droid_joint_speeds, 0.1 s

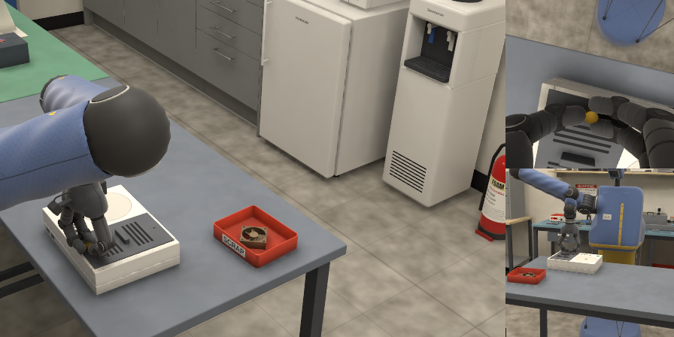R joints 125 45 -120 136 -70 14 78, 545 -220 68, 0 0 -100, -15 99 0, 3, tips 0 -16 159, 15 8 160, -15 11 160. Torso joints 629. Camera 14 -1387 1020, 55 66 -51, 79 -62 5

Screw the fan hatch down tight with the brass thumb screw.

[0.01, -0.01, 0.01, 0.00, -0.02, 0.02, 1.78, 1.00, 0.000, 0.000, 0.000, 0.000, 0.000, 0.000, 0.000, 0.000, 0.000, 0.002]
